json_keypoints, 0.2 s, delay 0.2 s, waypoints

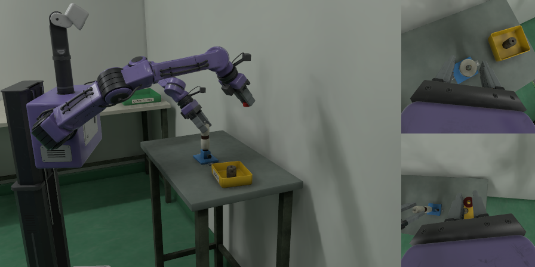R 728 -120 1154, 53 38 -76, 58 -81 0, 23. L 581 115 987, 60 -15 -79, -25 -97 0, 58. Base. Camera 567 -1525 1485, -1 95 -30, 100 0 -2
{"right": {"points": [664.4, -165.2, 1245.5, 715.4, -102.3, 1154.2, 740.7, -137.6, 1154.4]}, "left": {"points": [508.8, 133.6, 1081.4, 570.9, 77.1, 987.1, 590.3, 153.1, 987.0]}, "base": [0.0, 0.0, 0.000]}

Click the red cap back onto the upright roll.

{"right": {"points": [647.8, -137.3, 1236.3, 705.0, -84.3, 1144.6, 716.7, -100.5, 1144.7]}, "left": {"points": [485.0, 142.1, 1088.4, 547.1, 85.7, 994.1, 566.5, 161.6, 994.0]}, "base": [0.2, 0.0, -0.001]}
